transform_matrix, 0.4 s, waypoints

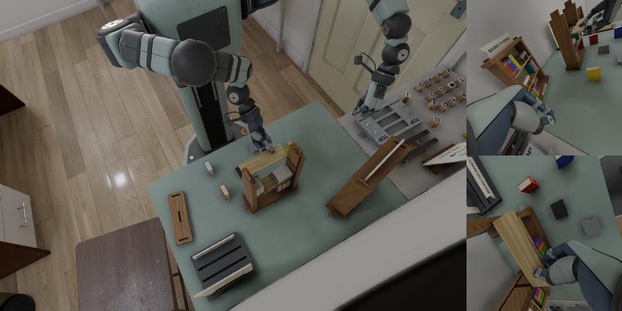R 432 41 168, 97 22 -14, -14 -6 -99, 1, tips 13 34 105, 20 47 106, 5 47 106, -8 31 49. L 438 364 142, -17 -25 -95, -82 58 0, 0, tips 12 -31 103, 16 -40 105, 5 -37 57, -8 -35 51. Base. Camera 748 -182 891, -44 14 -89, 46 88 -9
right matrix: 0.223 -0.136 0.965 0.432 -0.975 -0.055 0.217 0.041 0.024 -0.989 -0.145 0.168; gripper: 0.001; thumb: 0.013 0.034 0.105; index: 0.020 0.047 0.106; middle: 0.005 0.047 0.106; ring: -0.008 0.031 0.049
left matrix: -0.548 -0.818 -0.174 0.438 -0.777 0.575 -0.254 0.364 0.308 -0.004 -0.951 0.142; gripper: 0.000; thumb: 0.012 -0.031 0.103; index: 0.016 -0.040 0.105; middle: 0.005 -0.037 0.057; ring: -0.008 -0.035 0.051
base: 0.000 0.000 0.000

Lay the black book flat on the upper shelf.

right matrix: 0.223 -0.136 0.965 0.441 -0.974 -0.055 0.218 0.041 0.024 -0.989 -0.145 0.169; gripper: 0.000; thumb: 0.015 0.052 0.097; index: 0.018 0.038 0.102; middle: 0.005 0.038 0.101; ring: -0.008 0.032 0.050
left matrix: -0.547 -0.819 -0.176 0.438 -0.778 0.574 -0.255 0.364 0.310 -0.003 -0.951 0.142; thumb: 0.012 -0.035 0.102; index: 0.015 -0.042 0.104
